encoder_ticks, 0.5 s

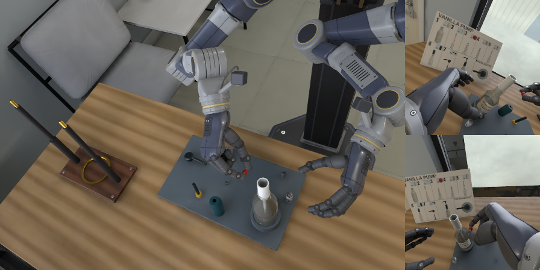R joints 42 53 -59 114 45 -77 72, 513 -65 212, 12 66 -74, 98 -18 0, 1, tips 15 35 124, 16 59 125, 6 44 67, -10 41 60, -21 40 54. L joints -86 57 105 128 5 -67 2, 479 70 161, 46 -73 -50, -85 -53 0, 76, tips 15 -1 124, 21 -92 126, 4 -93 125, -12 -93 122, -28 -94 108. Torso joints 552. Base. Camera 773 108 842, -40 -39 -83, -46 87 -19
2525,2649,1380,3345,2555,1169,2866,1,15,35,124,16,59,125,6,44,67,-10,41,60,-21,40,54,1070,2699,3245,3502,2101,1282,2075,76,15,-1,124,21,-92,126,4,-93,125,-12,-93,122,-28,-94,108,552,0,0,2048

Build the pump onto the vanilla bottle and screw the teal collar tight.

2394,2749,1428,3267,2574,1149,2914,0,16,38,123,16,55,124,6,44,68,-10,41,60,-21,40,54,1069,2699,3245,3503,2101,1282,2075,76,15,-1,124,21,-92,125,4,-93,125,-13,-93,122,-27,-94,107,551,0,0,2048
